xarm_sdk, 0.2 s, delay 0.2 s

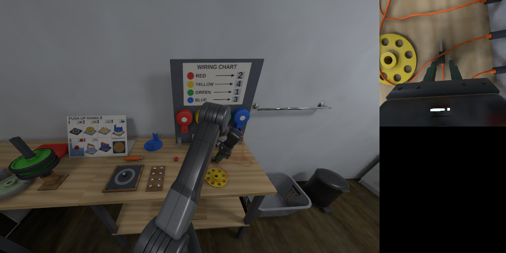R 450 -427 818, 15 38 -91, 93 -36 0, 32. Base. Camera -84 -33 1484, 80 -29 -53, -34 -94 0
arm.set_servo_cartesian([450.3, -426.9, 818.2, 179.9, -24.2, 68.9])
arm.set_gripper_position(248)
base.move(0.0, 0.0, 0.0)

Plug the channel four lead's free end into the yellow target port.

arm.set_servo_cartesian([454.9, -413.5, 818.4, 179.7, -29.6, 68.9])
base.move(0.0, 0.1, 0.0)
